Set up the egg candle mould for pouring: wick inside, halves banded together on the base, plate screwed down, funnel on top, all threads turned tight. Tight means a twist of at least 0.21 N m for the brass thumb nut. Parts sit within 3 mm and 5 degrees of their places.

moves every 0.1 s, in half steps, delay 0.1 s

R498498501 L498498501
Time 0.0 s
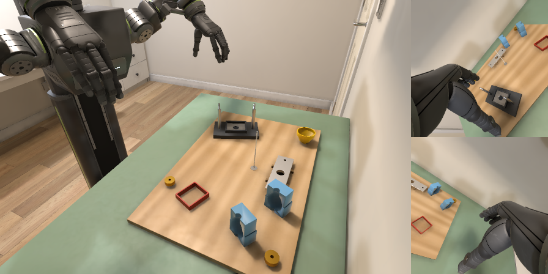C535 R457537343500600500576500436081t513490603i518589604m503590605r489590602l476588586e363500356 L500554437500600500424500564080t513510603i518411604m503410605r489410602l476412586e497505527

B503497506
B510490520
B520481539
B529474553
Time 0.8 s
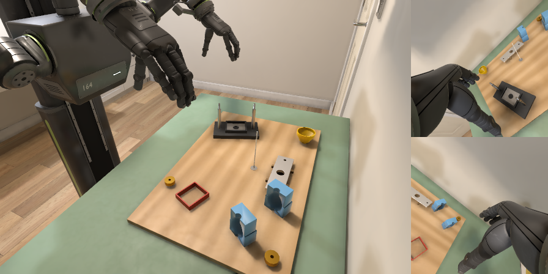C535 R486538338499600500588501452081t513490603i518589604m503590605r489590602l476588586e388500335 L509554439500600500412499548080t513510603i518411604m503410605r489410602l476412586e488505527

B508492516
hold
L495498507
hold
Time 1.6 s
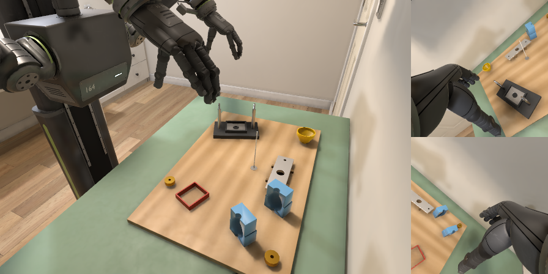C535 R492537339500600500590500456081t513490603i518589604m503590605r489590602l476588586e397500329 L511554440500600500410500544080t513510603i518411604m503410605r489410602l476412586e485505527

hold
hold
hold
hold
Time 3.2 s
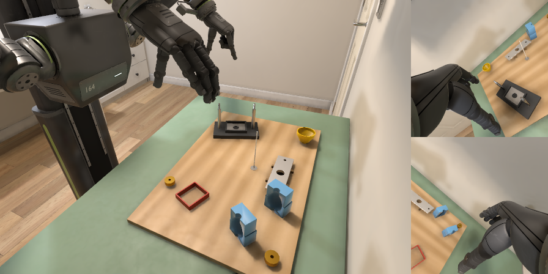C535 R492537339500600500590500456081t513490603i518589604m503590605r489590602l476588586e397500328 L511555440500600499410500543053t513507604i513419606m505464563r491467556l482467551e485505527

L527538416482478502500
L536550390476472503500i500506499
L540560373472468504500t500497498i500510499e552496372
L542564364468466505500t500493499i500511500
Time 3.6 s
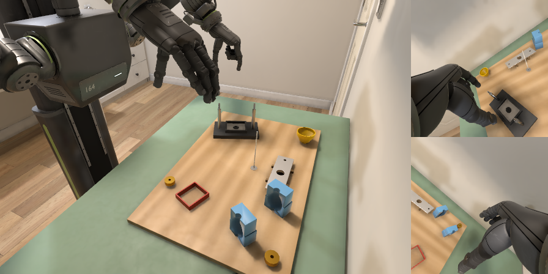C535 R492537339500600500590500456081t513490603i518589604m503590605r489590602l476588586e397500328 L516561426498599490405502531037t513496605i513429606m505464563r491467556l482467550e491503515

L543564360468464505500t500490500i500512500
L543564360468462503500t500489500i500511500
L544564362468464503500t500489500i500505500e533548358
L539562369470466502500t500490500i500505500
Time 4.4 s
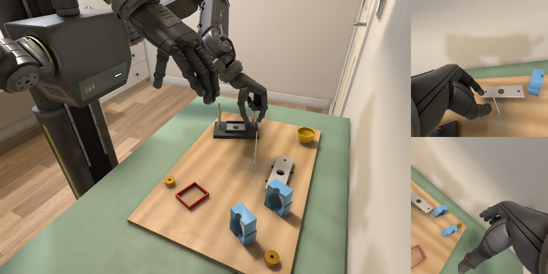C535 R492537339500600500590500456081t513490603i518589604m503590605r489590602l476588586e397500328 L529580384502592461400500495007t513477604i513451604m505464562r491467555l482467550e502514473

L504508483494494499500t500489497i501508497
L503502493t500499500i500498500m500500501
Lt499501501i499496501r500500501
hold
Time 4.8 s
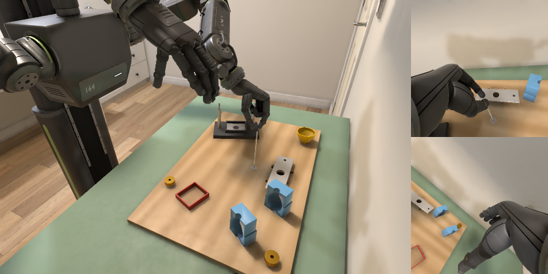C535 R491537339500600500590500456081t513490603i518589604m503590605r489590602l476588586e397500328 L530581380503591458400500492001t513471603i514452604m505464562r491467555l482467550e502517469

Lt500502501
Li500499500
hold
hold
hold
L499498504
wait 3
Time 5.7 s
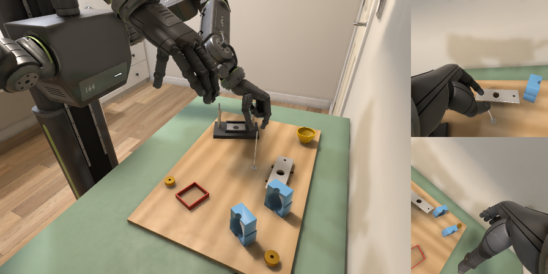C535 R491537339500600500590500456081t513490603i518589604m503590605r489590602l476588586e397500328 L530581381503591458400500492007t513475605i513447605m505464563r491467556l482467550e502517469

L498506502
L497518503
L497538503e504520489
L498558502e505528485
L498574502e506538482
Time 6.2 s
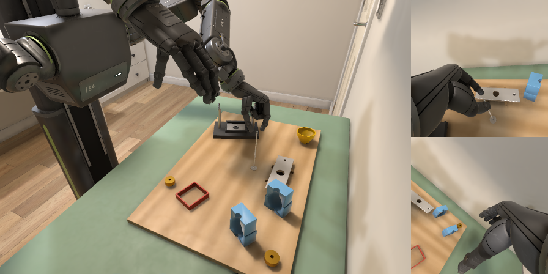C535 R491537339500600500590500456081t513490603i518589604m503590605r489590602l476588586e397500328 L530584381503591458400500492007t513475605i513447605m505464563r491467556l482467550e502518469

L498586502e508548480
L499586504
L498580502
L498560502
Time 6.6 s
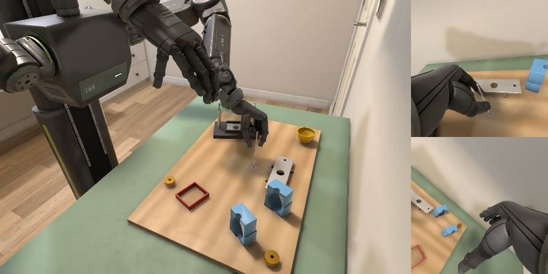C535 R491537339500600500590500456081t513490603i518589604m503590605r489590602l476588586e397500328 L530597381503591458400500492007t513475605i513447605m505464563r491467556l482467550e503525466

L498540502
L498522502
L498510502
L498504502
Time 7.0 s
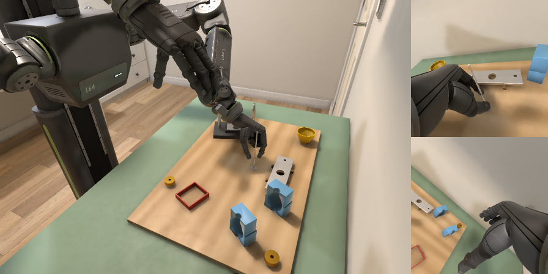C535 R491537339500600500590500456081t513490603i518589604m503590605r489590602l476588586e397500328 L530605381503591458400500492007t513475605i513447605m505464563r491467556l482467550e504531464

hold
hold
hold
Lt500494500i500505500
hold
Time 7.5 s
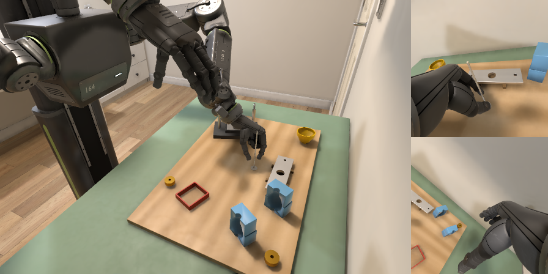C535 R491537339500600500590500456081t513490603i518589604m503590605r489590602l476588586e397500328 L530606381503591458400500492006t513475605i513447605m505464563r491467556l482467550e504531464

Lt500494500i501505500
Lt500495499i501504499m500500499r500499499
Lt500495499i501504499m500500498r500500498l501500499
Lt500499500i500501500m499500500r500499500l500500501
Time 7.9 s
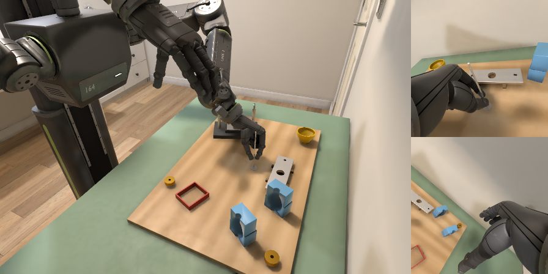C535 R491537339500600500590500456081t513490603i518589604m503590605r489590602l476588586e397500328 L530606381503591458400500492000t513468605i514453605m505464562r492466555l482467550e504531464

Lt500501500m500500501r500500501l500500501
Lr500500501l500500501
hold
hold
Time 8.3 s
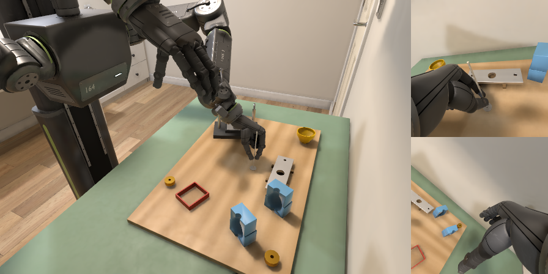C535 R491537339500600500590500456081t513490603i518589604m503590605r489590602l476588586e397500328 L530606381503591458400500492000t513468605i514453605m505464563r492466556l482467550e504531464

hold
L500496502
L500488502
L498480502
L498478502
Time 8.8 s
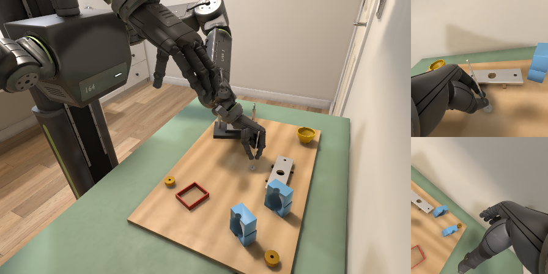C535 R491537339500600500590500456081t513490603i518589604m503590605r489590602l476588586e397500328 L530605381503591458400500492000t513468604i514453605m505464563r492466556l482467550e504531464

L498484502
L498490502
Le498492498
hold
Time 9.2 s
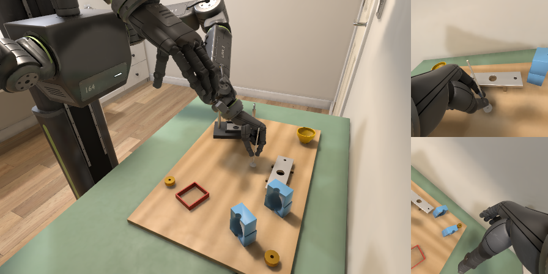C535 R491537339500600500590500456081t513490603i518589604m503590605r489590602l476588586e397500328 L530603381503591458400500492000t513468604i514453605m505464563r492466556l482467550e504529465

hold
hold
L498490511500502498500
L495478524499506496500
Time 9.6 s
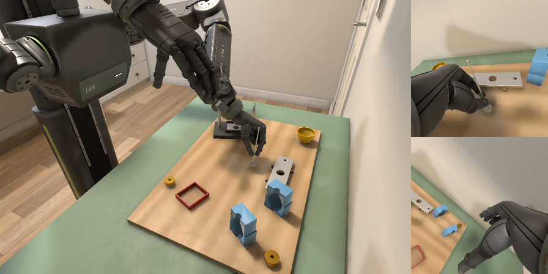C535 R491537339500600500590500456081t513490603i518589604m503590605r489590602l476588586e397500328 L530603381503591458400500492000t513468604i514453605m505464563r492466556l482467550e504528465

L491458551498514492500
L484444579499524488500e512468602
L479434609499534484500e510474641
L477430630498540480500e498472672
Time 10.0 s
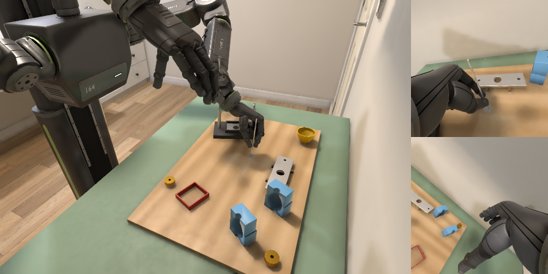C535 R491537339500600500590500456081t513490603i518589604m503590605r489590602l476588586e397500328 L529597387504590457400503498000t513468604i514453605m505464563r492466556l482467550e505525473

L474438643495544478500e486500699
L471454650495546477500e468526712
L471482648493546477500e451560709
L472510635493544479500e437580692
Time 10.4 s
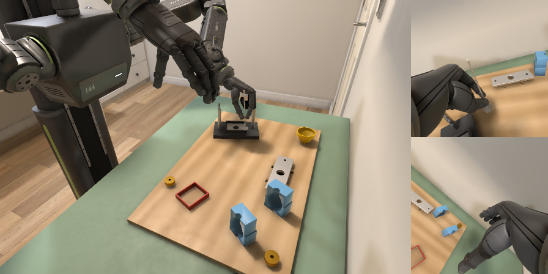C535 R491537339500600500590500456081t513490603i518589604m503590605r489590602l476588586e397500328 L525587408504589455403515520000t513468604i514453605m505464563r492466556l482467550e504523503

L477544603495534485500e443588643
L483566571498522490500e459576587
L490568537499512494500
L496554517
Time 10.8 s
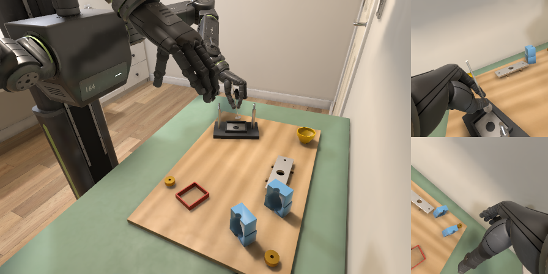C535 R491537339500600500590500456081t513490603i518589604m503590605r489590602l476588586e397500328 L521592427504587451411526539000t513468604i514453605m505464563r492466556l482467550e495536529

L497534505
L498520502
hold
hold
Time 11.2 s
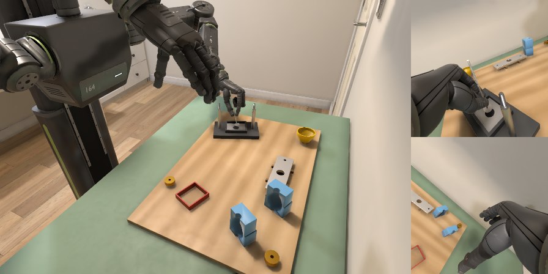C535 R492537339500600500590500456081t513490603i518589604m503590605r489590602l476588586e397500328 L521599429504587451413527541000t513468604i514453605m505464563r492466556l482467550e494541530

hold
hold
hold
hold
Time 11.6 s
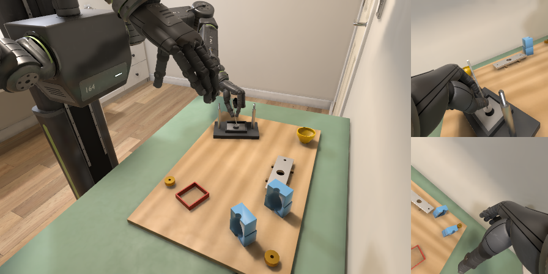C535 R492537339500600500590500456081t513490603i518589604m503590605r489590602l476588586e397500328 L521600429504587451413527541000t513468604i514453605m505464563r492466556l482467550e494541530

L498498498
hold
hold
hold
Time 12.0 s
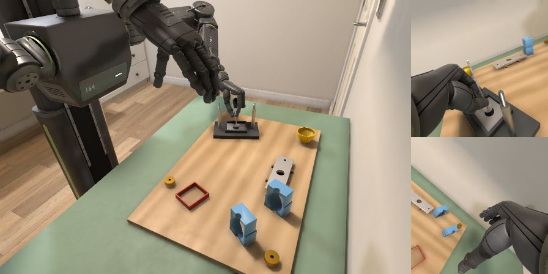C535 R492537339500600500590500456081t513490603i518589604m503590605r489590602l476588586e397500329 L521600429504587451413527541000t513468604i514453605m505464563r492466556l482467550e494541530

L498502500500500502500
L498506500503500503500
L498508500
L498508500
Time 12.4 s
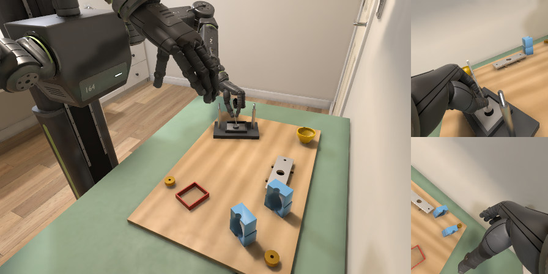C535 R492537339500600500590500456081t513490603i518589604m503590605r489590602l476588586e397500329 L521600429503587451412526541000t513468604i514453605m505464563r492466556l482467550e495541530

L498506500
L496504501
L494502501
L493500504500500502500
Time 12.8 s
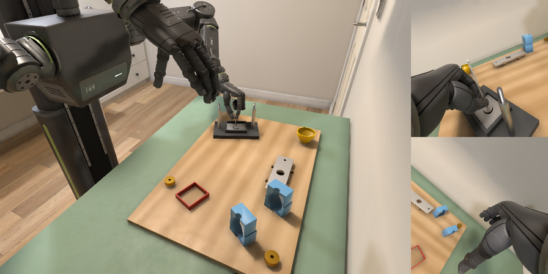C535 R492537339500600500590500456081t513490603i518589604m503590605r489590602l476588586e397500329 L521601429502588452412525541000t513468604i514453605m505464563r492466556l482467550e495541529

L497500503504500509500
L504500499508500517500
L509500496511500522500
L511500494511500524500e513474477
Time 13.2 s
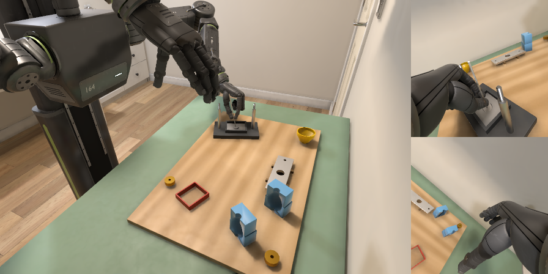C535 R492537339500600500590500456081t513490603i518589604m503590605r489590602l476588586e397500328 L521602429499588453411521542000t513468604i514453605m505464563r492466556l482467550e495540529

L509500494511500520500e512480479
L507498496507500515500
L503498497
L502498500501500504500
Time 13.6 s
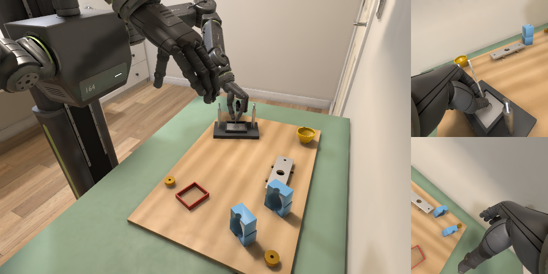C535 R492537339500600500590500456081t513490603i518589604m503590605r489590602l476588586e397500329 L522602428488590458410507542000t513468604i514453605m505464563r492466556l482467550e497537526

hold
hold
hold
hold
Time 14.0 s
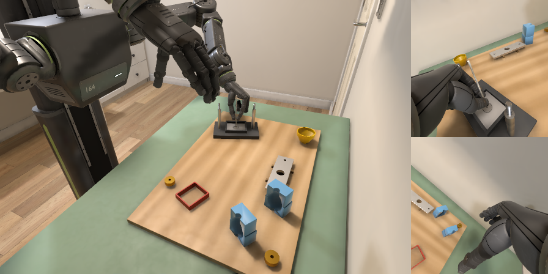C535 R492537339500600500590500456081t513490603i518589604m503590605r489590602l476588586e397500328 L522602428486590459410506542000t513468604i514453605m505464563r492466556l482467550e497536525

hold
hold
R502510500500504500500t500505501i500495501m500494500r500495500l500496502 Lt500506500i499494500
R509524496500508500500t500511501i500489501m500489500r500489500l500492504
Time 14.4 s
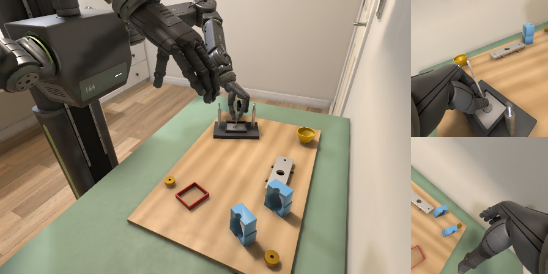C535 R492537339500600500590500456081t513490603i518589604m503590605r489590602l476588586e397500328 L523602428486590459410506542000t513468604i514453605m505464563r492466556l482467550e497536525

R521552491500516500500t500508501i500494501m500489500r500489500l500492504 L498500500
R533578485500524500500t500505500i500496500m500495500r500495500
R545606480500532500500t500504500i500498500r500497500l500499501 Lt500501500
R552624476500536498500t500517501i500491501m500497500l500499500 L498496500i500499500
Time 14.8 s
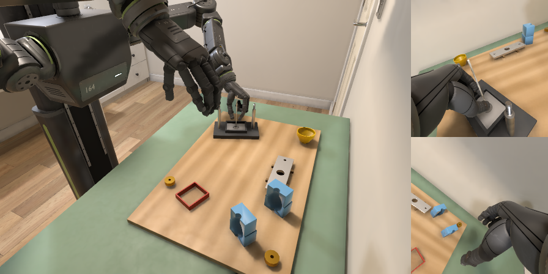C535 R495544338500600500587501450068t513499605i518581606m503579605r490579602l476580590e401501329 L522602428486590459410506542005t513474604i513448605m505464563r492466556l482467550e497536525

R554634476500538498500t500502500i500498500m500498500e582546503 L498484500
R556636474500540498500t500510500i500496500m500496500e590556507 L498464500e495490507
R556638474500542498500t500493499i500502499m500501500e593574506 L498432500e489480515
R556636474500542498500m500501500 L498402500
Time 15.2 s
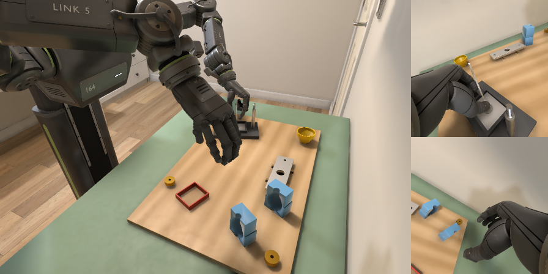C535 R504564334499600500574501433056t513507605i518575606m503576605r490578602l477576591e413507329 L523600428486590459410506542006t513474604i513447605m505464563r492466556l482467550e497535526

R552628476500538498500 L498378500
R547614480498534498500 L498368500
R533584485498526498500 L508366498504504499500
R523556491498518498500 L526370496509508496500e492440490
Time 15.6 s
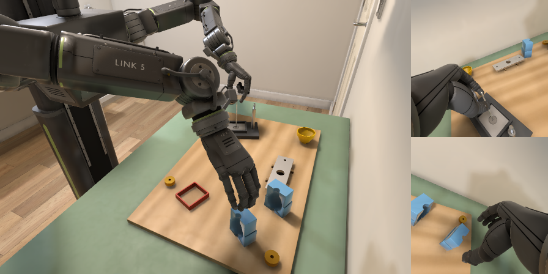C535 R513585330499600501558501419062t513502604i518577605m503577605r490578602l477576591e427519332 L523583428487590459409506542006t513474604i513447605m505464563r492466556l482467550e494529529

R511530496500510498500 L566388492521520491500e506436462
R505516497 L604412488532532485500
R503508497 L635450483539542481500
L650486482542546477500
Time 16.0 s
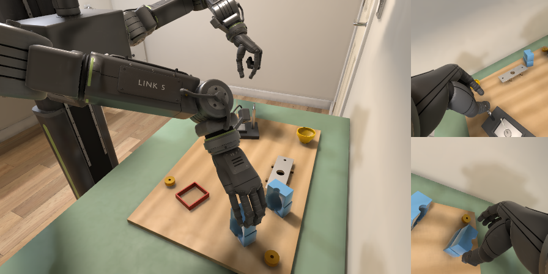C535 R516593329500600500551500414063t513502604i518577605m503577605r490578602l477576591e433524334 L532565428487594469414505550006t513474604i513447605m505464563r492466556l482467550e494520525

L646522483540544475500
L630546486535538474500e544522399
L592554490524528480500e532526421
L556550496515518486500
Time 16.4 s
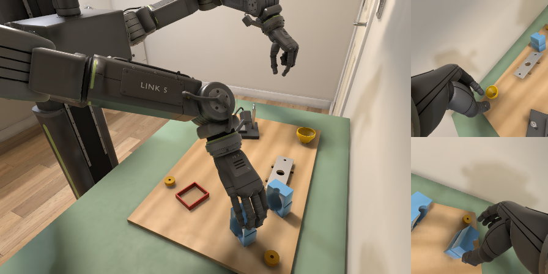C535 R516593328500600500551500414063t513502604i518577605m503577605r490578602l477576591e433524334 L555565425494600493429501570006t513474604i513447605m505464563r492466556l482467550e501519509

L524534499
hold
hold
hold
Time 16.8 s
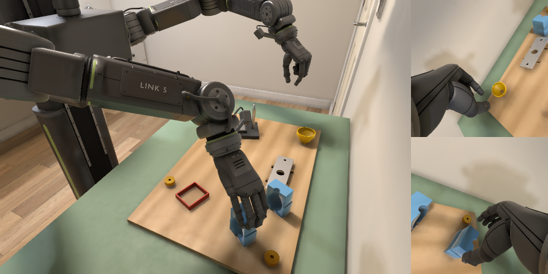C535 R516593328500600500551500414063t513502604i518577605m503577605r490578602l477576591e433524334 L563571425499600500435500576006t513474604i513447605m505464563r492466556l482467550e504522503

hold
L498500500
hold
R496498501
hold
R494496501
hold
